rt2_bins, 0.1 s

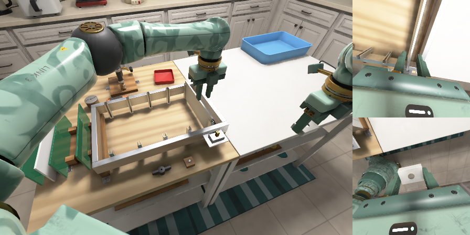R 528 -247 183, 1 0 -100, 64 -77 1, 55. L 589 65 163, 2 2 -100, 64 -77 0, 27. Base. Camera 132 5 543, 63 23 -74, 33 -94 -1

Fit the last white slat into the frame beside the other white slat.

0 128 128 128 128 128 128 150 120 137 130 128 128 128 192 128 128 128
